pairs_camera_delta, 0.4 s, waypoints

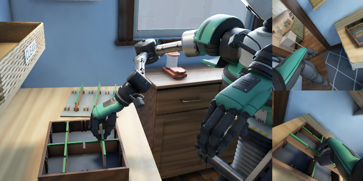R -114 152 867, -13 91 39, -97 -4 -24, 1, tips 14 38 124, 23 54 125, 5 54 125, -10 42 56, -22 41 51. L 174 94 517, -4 92 39, 87 -16 46, 96, tips 15 12 123, 21 -106 124, 4 -106 125, -13 -107 122, -28 -104 102. Camera 569, 4 -92 -38

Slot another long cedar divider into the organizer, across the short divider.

R: position x=-1 y=+12 z=+4 grip=-1 thumb thumb_x=+0 thumb_y=+16 thumb_z=-6 index index_x=-1 index_y=-6 index_z=-2 middle middle_x=+0 middle_y=-8 middle_z=-4 ring ring_x=+0 ring_y=+1 ring_z=+0 little little_x=+1 little_y=-1 little_z=+1 | L: position x=+0 y=-1 z=+0 rotation rx=-0.5 ry=+0.0 rz=-0.1
